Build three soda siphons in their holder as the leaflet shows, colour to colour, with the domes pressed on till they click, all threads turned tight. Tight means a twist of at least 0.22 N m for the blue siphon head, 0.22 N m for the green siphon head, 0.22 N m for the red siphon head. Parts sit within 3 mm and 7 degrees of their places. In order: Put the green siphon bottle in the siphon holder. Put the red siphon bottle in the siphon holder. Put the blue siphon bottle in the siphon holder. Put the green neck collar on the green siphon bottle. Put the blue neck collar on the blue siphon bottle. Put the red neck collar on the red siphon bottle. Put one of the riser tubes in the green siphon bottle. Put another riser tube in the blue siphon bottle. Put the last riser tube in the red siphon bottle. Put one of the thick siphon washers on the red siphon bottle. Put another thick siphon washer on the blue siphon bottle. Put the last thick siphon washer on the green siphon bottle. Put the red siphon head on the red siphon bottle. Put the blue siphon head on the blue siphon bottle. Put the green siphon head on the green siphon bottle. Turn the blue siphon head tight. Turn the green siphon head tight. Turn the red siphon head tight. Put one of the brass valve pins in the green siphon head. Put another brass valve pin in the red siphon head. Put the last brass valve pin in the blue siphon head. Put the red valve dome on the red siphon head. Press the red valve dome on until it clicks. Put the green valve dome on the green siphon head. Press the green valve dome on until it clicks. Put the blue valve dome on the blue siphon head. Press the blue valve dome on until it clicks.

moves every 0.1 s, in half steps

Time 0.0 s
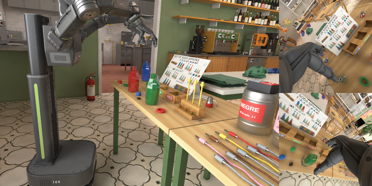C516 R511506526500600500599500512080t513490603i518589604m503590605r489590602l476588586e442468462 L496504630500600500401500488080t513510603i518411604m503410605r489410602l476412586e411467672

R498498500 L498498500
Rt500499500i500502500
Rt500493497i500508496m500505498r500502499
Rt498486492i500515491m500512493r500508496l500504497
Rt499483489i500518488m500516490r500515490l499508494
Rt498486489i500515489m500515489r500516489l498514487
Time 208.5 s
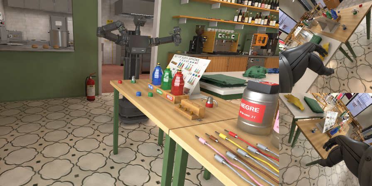C516 R467510737500600500564500423038t512514605i520565605m505565605r492534555l482533550e391485795 L605510794500600500491500600050t513492605i520430605m505429605r492466555l482467550e619491887

R538554526500492500500t500494500m500506500 L518566508
R549574535500488500500 L525588509
R560592540500486500500 L528608511
R567600544500486500500 L531620510
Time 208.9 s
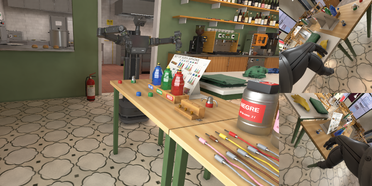C516 R475522742499600500569500427050t512508604i520571605m505570605r492534555l482533550e393488793 L609525795500600500491500600050t513492605i520430605m505429605r492466555l482467550e619496891

R570604546501486498500e527504472 L533626511
R572606547501484498500 L534628512
R570606546499484497500 L532626513
R570606546499484497500 L532626513
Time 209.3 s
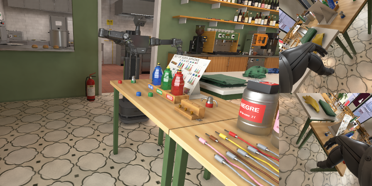C516 R488541749500600500575500434050t512508605i520571605m505571605r492534555l482533550e399489787 L616548797500600500491500600050t513492605i520430605m505429605r492466555l482467550e619503895

R570606546501484498500 L530626512
R570606546500484500500 L533624511e503518490
R570608546500484500500 L531618510e503514483
R570606546498484499500 L526606510
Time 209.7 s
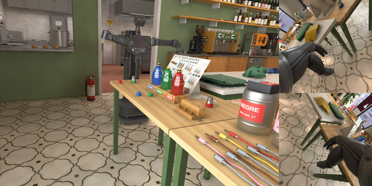C516 R501561758499600500581501442050t512508605i520571605m505571605r492534555l482533550e410494778 L621570798499600500491500600050t513492605i520430605m505429605r492466555l482467550e620506894

R570606546499484497500e581556458 L520582509
R570604546499486497500e585560463 L514556508
R565600543501486498500 L507528504
R561590539500488500500
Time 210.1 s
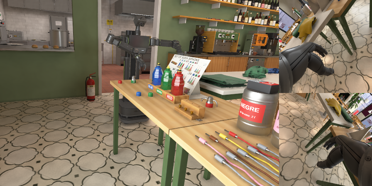C516 R514579766500600500586500449050t512508605i520571605m505571605r492534555l482533550e425504771 L625582800499600500491500600050t513492605i520430605m505429605r492466555l482467550e620509891

R548570529498490499500
R532550520498492499500 L497498501
R516528512
hold
